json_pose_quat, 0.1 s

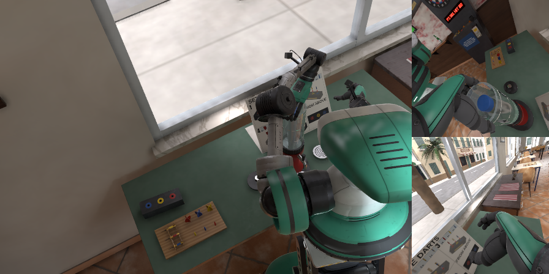R 554 -225 1127, 70 32 -64, 42 -91 0, 63, tips 15 8 124, 24 85 126, 7 86 125, -10 40 66, -22 39 59. L 464 25 1211, -1 -2 -100, 60 -80 1, 92, tips 15 8 123, 21 -102 125, 4 -97 125, -13 -97 121, -28 -97 106. Base. Camera -445 357 2325, 61 2 -79, -16 -97 -15
{"right": {"position": [0.554, -0.225, 1.127], "rotation": [0.091, -0.884, -0.197, -0.415], "gripper": 0.063, "thumb": [0.015, 0.008, 0.124], "index": [0.024, 0.085, 0.126], "middle": [0.007, 0.086, 0.125], "ring": [-0.010, 0.040, 0.066], "little": [-0.022, 0.039, 0.059]}, "left": {"position": [0.464, 0.025, 1.211], "rotation": [0.007, 0.948, 0.319, -0.006], "gripper": 0.092, "thumb": [0.015, 0.008, 0.123], "index": [0.021, -0.102, 0.125], "middle": [0.004, -0.097, 0.125], "ring": [-0.013, -0.097, 0.121], "little": [-0.028, -0.097, 0.106]}, "base": [0.000, 0.000, 0.000]}

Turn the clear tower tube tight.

{"right": {"little": [-0.021, 0.040, 0.059]}, "left": {"position": [0.464, 0.025, 1.208], "rotation": [0.006, 0.969, 0.247, -0.007], "gripper": 0.076, "thumb": [0.017, -0.043, 0.123], "index": [0.020, -0.068, 0.125], "middle": [0.005, -0.073, 0.123], "ring": [-0.013, -0.086, 0.121], "little": [-0.028, -0.089, 0.109]}}
